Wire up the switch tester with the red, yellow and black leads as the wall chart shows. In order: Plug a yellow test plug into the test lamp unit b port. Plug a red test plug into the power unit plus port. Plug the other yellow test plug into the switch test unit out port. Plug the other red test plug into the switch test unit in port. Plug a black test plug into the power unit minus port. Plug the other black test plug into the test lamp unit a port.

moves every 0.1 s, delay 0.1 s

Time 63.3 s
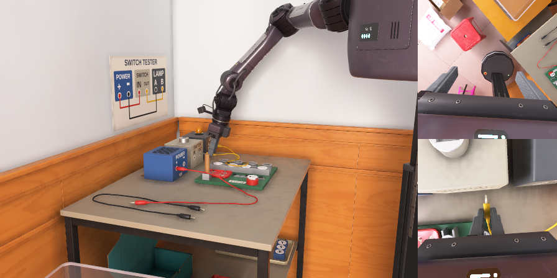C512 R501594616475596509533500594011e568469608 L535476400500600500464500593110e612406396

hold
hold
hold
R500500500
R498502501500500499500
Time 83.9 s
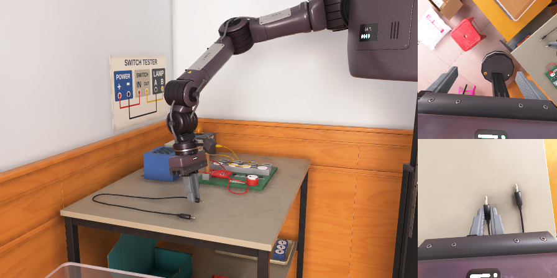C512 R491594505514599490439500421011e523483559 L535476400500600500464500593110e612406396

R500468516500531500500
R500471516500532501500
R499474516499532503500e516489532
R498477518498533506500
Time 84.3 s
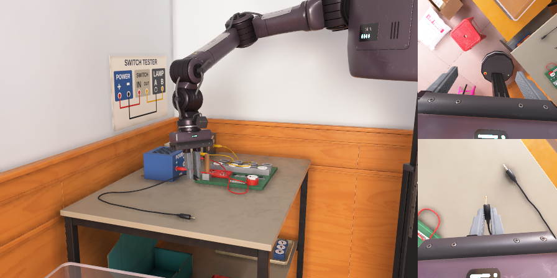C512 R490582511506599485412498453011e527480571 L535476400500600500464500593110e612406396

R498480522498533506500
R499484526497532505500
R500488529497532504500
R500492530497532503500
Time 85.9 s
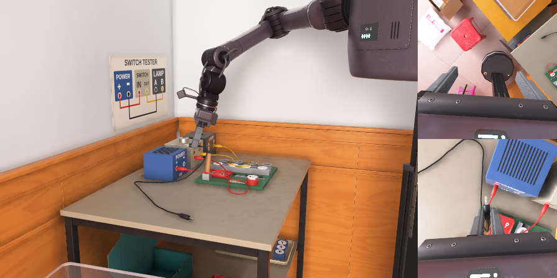C512 R488573565472596502496497600011e559472604 L535476400500600500464500593110e612406396

R502522530496527494500
R503531528496520491500
R501532521498511494500e482508490
R500528512
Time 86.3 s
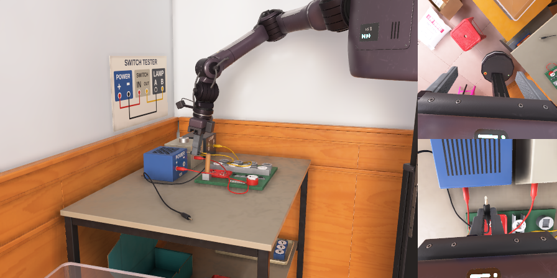C512 R488587579485599505533500594011e554475601 L534476400500600500464500593110e612406396

R499520505
R502514502
R500506500
R501501500
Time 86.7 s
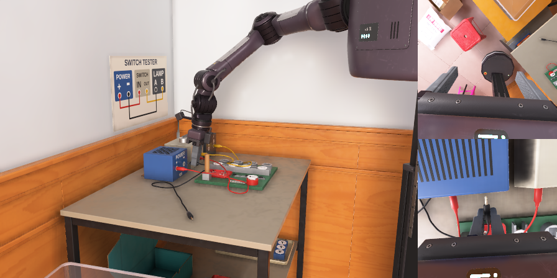C512 R487594580484599506533500594011e552477599 L535476400500600500464500593110e612406396

hold
hold
hold
R500499499
R498500499
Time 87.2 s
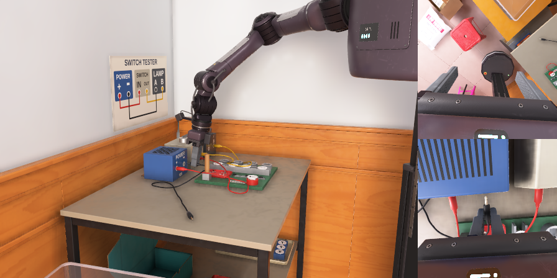C512 R487594580484599506533500594011e552477599 L534476400500600500464500593110e612406396

R497500500
R496500501
R495499502
R494498502
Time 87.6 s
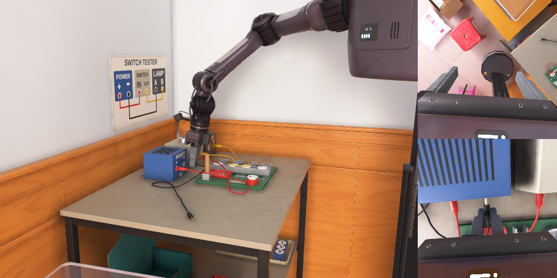C512 R485594581484599506533500594011e550478598 L535476400500600500464500593110e612406396

R493498502
R491498503
R490498503500500501500
R488498504
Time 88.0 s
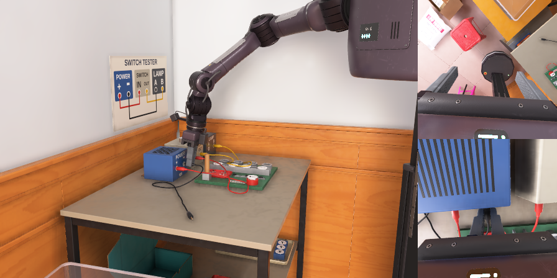C512 R482594582485599505533500594011e548479596 L535476400500600500464500593110e612406396

R487498504
R488498504
hold
R489498504
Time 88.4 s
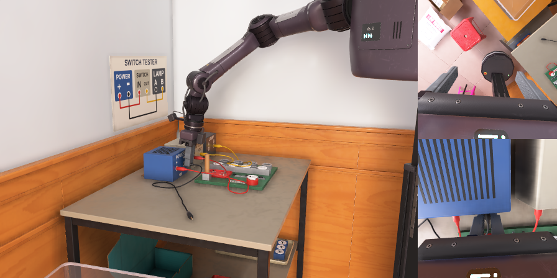C512 R481594582486599505533500594011e547479595 L535476400500600500464500593110e612406396

R494498502
R500498500
R502498499
R502498499
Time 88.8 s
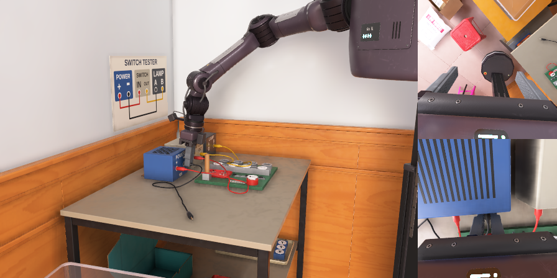C512 R481594582485599505533500594011e548479596 L534476400500600500464500593110e611406397

R502498499
hold
hold
hold
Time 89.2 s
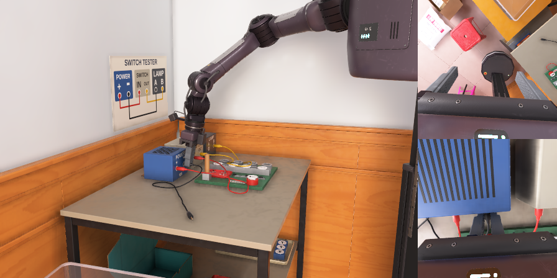C512 R481594582484599505533500594011e548479597 L534476400500600500464500593110e612406396

R502498499500500500513
hold
hold
hold
R502498499
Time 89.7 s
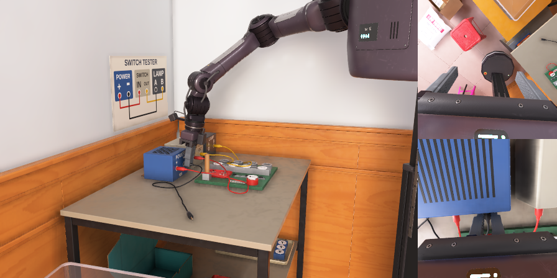C512 R481594582484599505533500594019e548478597 L534476400500600500464500593110e612406396

hold
R501497500500500501510
R503486499
R505474495500498500500
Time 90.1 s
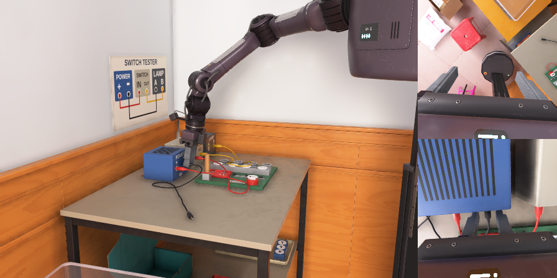C512 R482593582484599505533500594034e550477598 L534476400500600500464500593110e612406396

R506471480500489500500
R506476465501479501500
R503485456501473501500
R502495454501469500500
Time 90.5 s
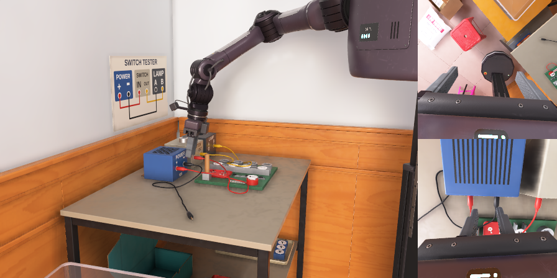C512 R484582571482598502512500599034e552475600 L535476400500600500464500593110e612406396

R501499453500467500500
R502499454500467500500e483501488
R503499453500467500500
R503498453500467500500
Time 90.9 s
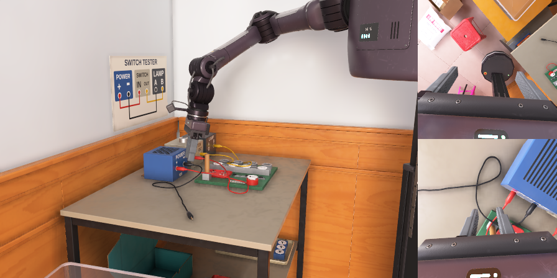C512 R484582553483598495468499595034e548475596 L534476400500600500464500593110e612406396

R504499453500467500500
R503499453500467500500
R503499454500467500500
R503499455500467500500
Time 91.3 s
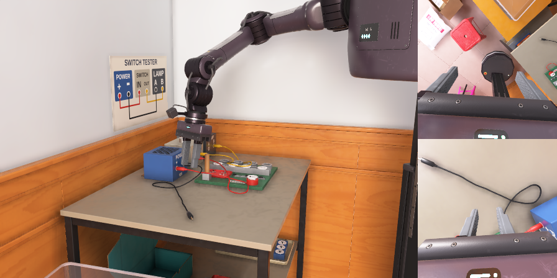C512 R486582530489598486421500561034e537478586 L535476400500600500464500593110e612406396

R503499455500467501500
R503499454500467501500e476502466
R504500455501468500500e476500462
R504502456501468499500e478502459
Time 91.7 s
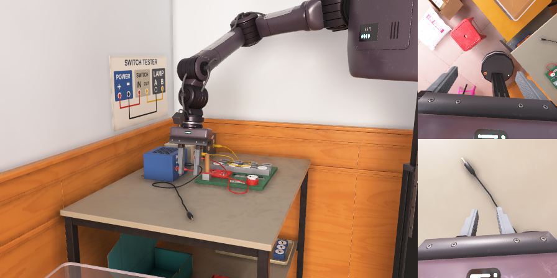C512 R487582512495598482402499521034e530479577 L534476400500600500464500593110e612406396

R504510457500469499500e480506455
R504519462500473500500
R502521475500484500500
R502518487500493500500
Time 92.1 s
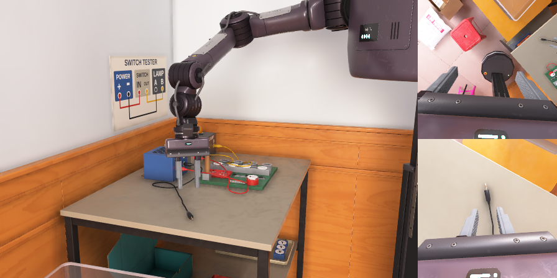C512 R488587493505598483403500475034e522481558 L534476400500600500464500593110e612406396

R502510496
hold
hold
hold
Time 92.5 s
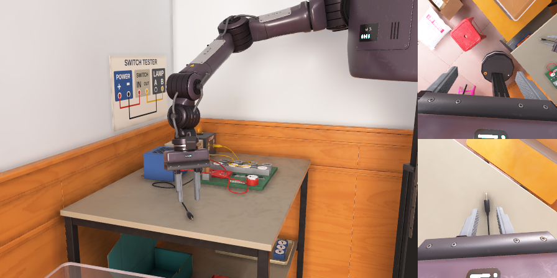C512 R488592490506598484405500468034e521484553 L535476400500600500464500593110e612406396

R501508499
R502517499500501500500
R502519499
R502518500
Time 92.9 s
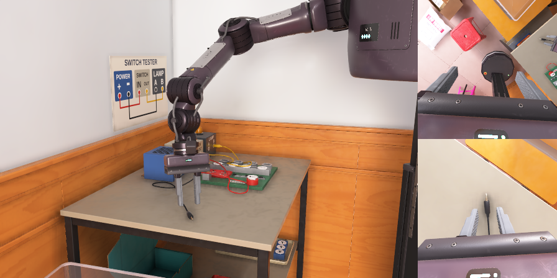C512 R489597490506598484405501469034e522487551 L535476400500600500464500593110e612406396

R502513500
R502508500500500501500
R500503500
hold
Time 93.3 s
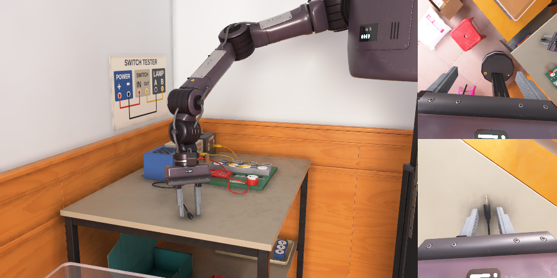C512 R489602489506598484405500469034e522490549 L535476400500600500464500593110e612406396

hold
R502499500500500500466
hold
hold
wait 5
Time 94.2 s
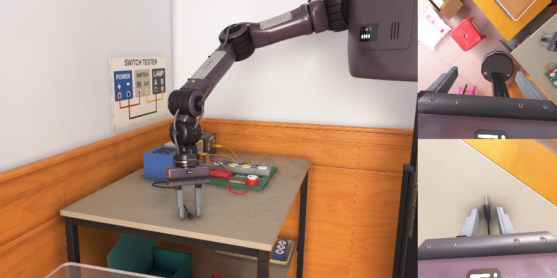C512 R489603489505598484405500469030e522490549 L535476400500600500464500593110e612406396

hold
hold
hold
hold
R501485500
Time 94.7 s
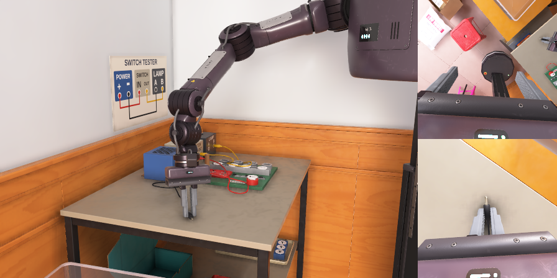C512 R489603489505598484405500469011e522490549 L535476400500600500464500593110e612406396

R501470500500501500500
R500458500500503500500e498477512
R501450501500506501500e499475516
R499446500497509506500e504476527
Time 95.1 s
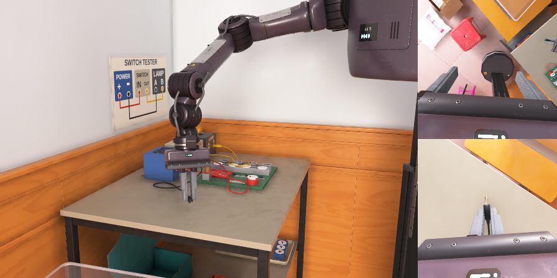C512 R488589489504598483404499473011e522484554 L535476400500600500464500593110e612406396

R497447499495511513500
R496446499493513516500
R496446500492515516500
R496446503491515516500
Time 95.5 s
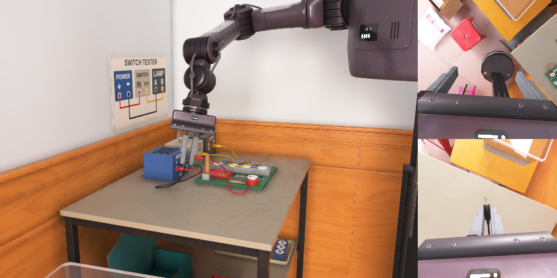C512 R487565489481595476403479492011e526474569 L535476400500600500464500593110e612406396

R494447507491515515500e517488529
R492450516491515515500e521488530
R491454525492514513500
R491463536494514508500
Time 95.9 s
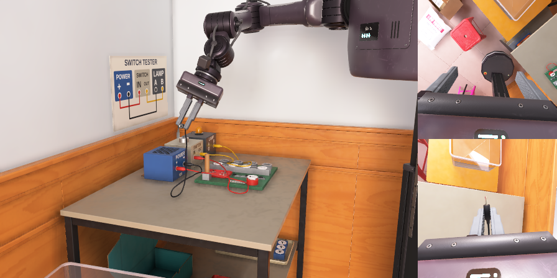C512 R483542495454584471411458519011e535469584 L535476400500600500464500593110e612406396

R490472544496515504500
R489482548498515501500
R488490551498515500500
R488496552498515500500
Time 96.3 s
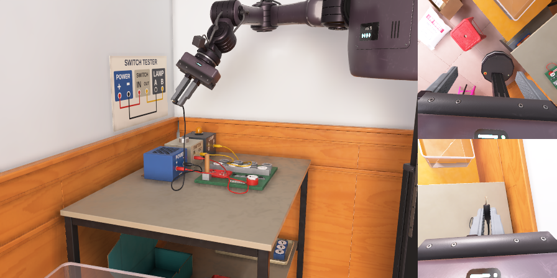C512 R478531515444579478420455540011e547467597 L535476400500600500464500593110e612406396

R489498553498515500500
R490499553498515500500
R492499553498516500500
R496499553498516500500
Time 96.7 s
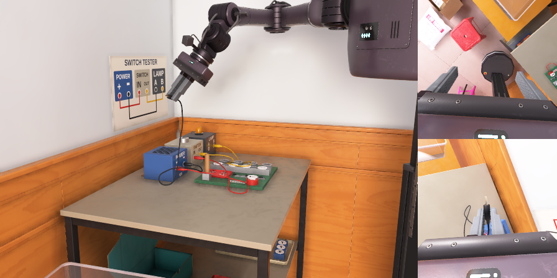C512 R472531539440579488432457560011e560468604 L535476400500600500464500593110e612406396

R502499553498515501500
R508499553499515501500e529504509
R512499552499515501500e529506507
R517498551498515501500e533506508
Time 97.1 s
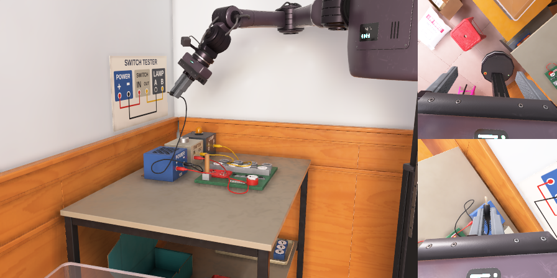C512 R473531562438578501449459575011e572469609 L535476400500600500464500593110e612406396

R522499550498515500500
R525499548498515500500
R527499546498515501500
R528498546498515501500
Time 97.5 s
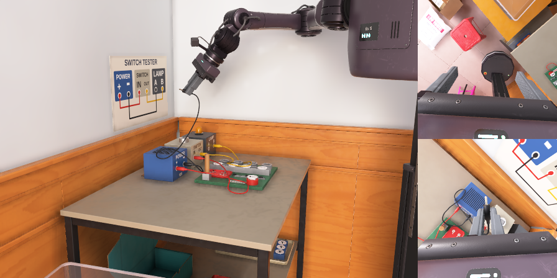C512 R482530585439578512468461586011e588471612 L535476400500600500464500593110e612406396

R528499547499515501500e532503498
R527499547499515501500e530506497
R527499547498516502500
R527502547498515502500
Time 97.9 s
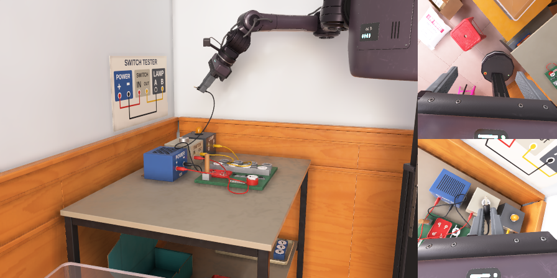C512 R493530607442578524490463592011e604472611 L535475400500600500464500593110e612406396

R527506546498515501500
R526512545498515501500e518505495
R524520542497515501500
R519531535493515498500
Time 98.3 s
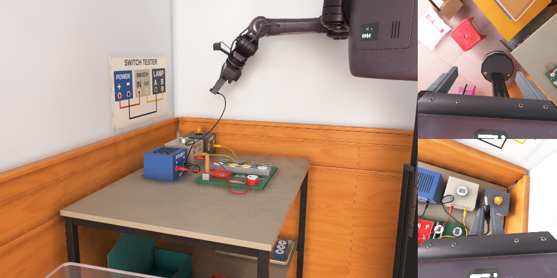C512 R504535627447578534512467594011e615473609 L535476400500600500464500593110e612406396

R515540528488514495500
R510547519486512492500
R506551510485510491500e466508507
R502552503485508490500
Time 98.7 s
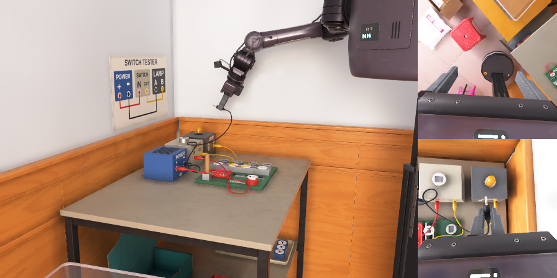C512 R510558639464589526530485594011e607476611 L534476400500600500464500593110e612406396

R500552499486505489500
R500552497486502488500
R500549498487501489500
R499540500493500494500e447492495
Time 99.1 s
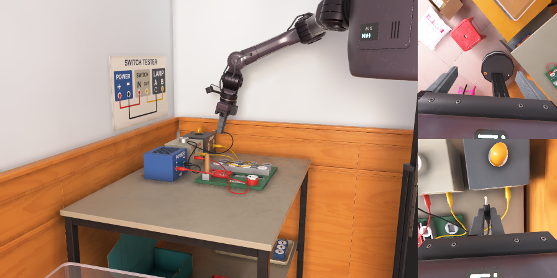C512 R509582639482598507534499594011e583476611 L535476400500600500464500593110e612406396

R499531502498500498500e457489493
R501523501e468492492
R502515499e477496494
R502506499
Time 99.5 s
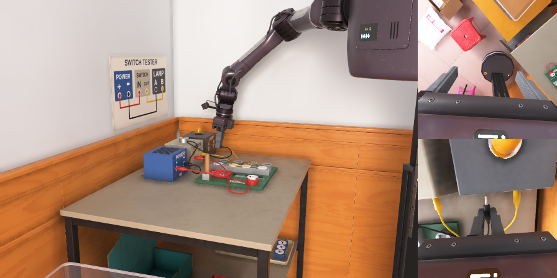C512 R508592639484599506534500594011e571473609 L534476400500600500464500593110e612406396

hold
hold
hold
hold
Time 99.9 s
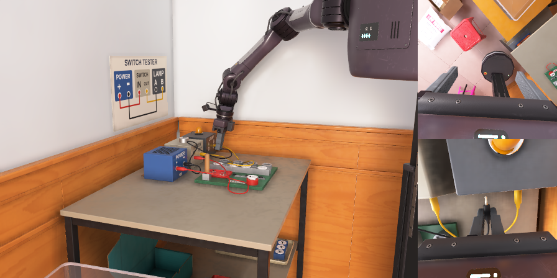C512 R508593639484599506534500594011e568472608 L535476400500600500464500593110e612406396

hold
R501498498
hold
hold
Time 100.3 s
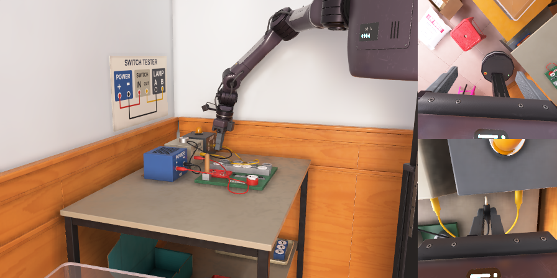C512 R508593639484598506534500594011e568472608 L535476400500600500464500593110e612406396

hold
R500500500
R499501500500499500500
R497501500
R497499501
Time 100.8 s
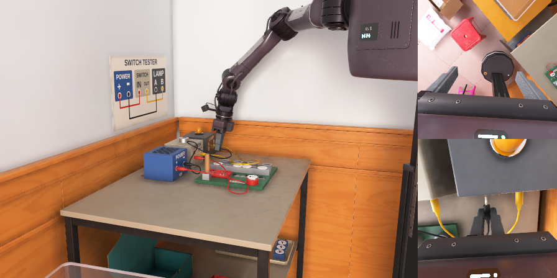C512 R507594639484599505533500594011e566472607 L535476400500600500464500593110e612406396

R495498501
R495498502
R493498503
R491498503
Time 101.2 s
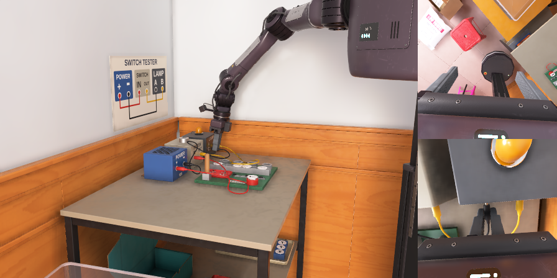C512 R505594640484599505533500594011e562472605 L535476400500600500464500593110e612406396

R488498504
R488498504e490506494
R487498505
R487499505
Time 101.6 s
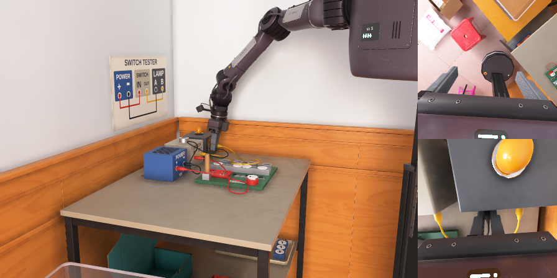C512 R502594641486599505533500594011e557474603 L535476400500600500464500593110e612406397

R489499504
R490499503
R495499502
R500499500
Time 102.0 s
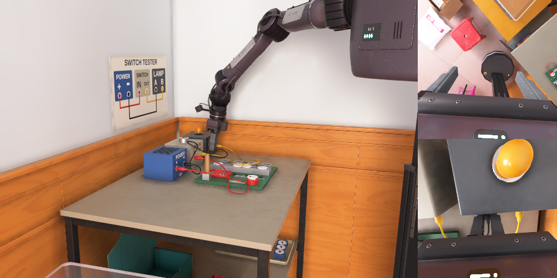C512 R502594641486599505533500594011e558474603 L535476399500600500464500593110e611406397

R502498499
R502498498
R502498498
hold
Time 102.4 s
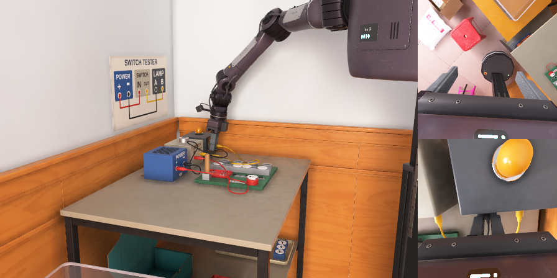C512 R502594641484599505533500594011e560473605 L534476400500600500464500593110e612406397

hold
hold
R502498498500500500513
hold
hold
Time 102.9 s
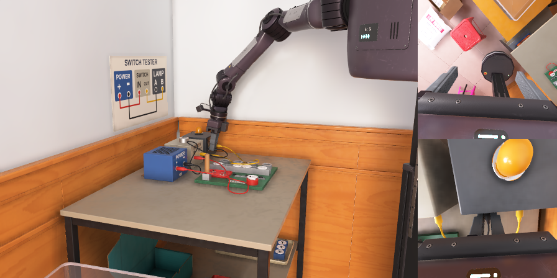C512 R502594641484599506533500594011e560473605 L534476400500600500464500593110e612406396

hold
hold
hold
R502492500500500500510
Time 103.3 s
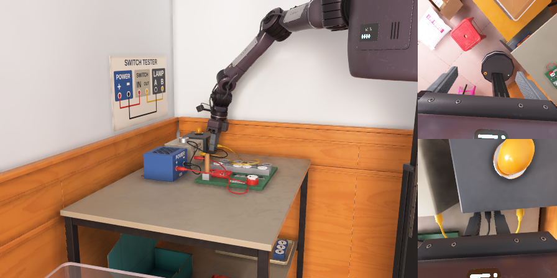C512 R502594641484599506533500594024e561473605 L535476400500600500464500593110e612406396

R504481499
R508469496500500501516e530492512
R512459493e537489513
R516455487e538489510 Le497500500
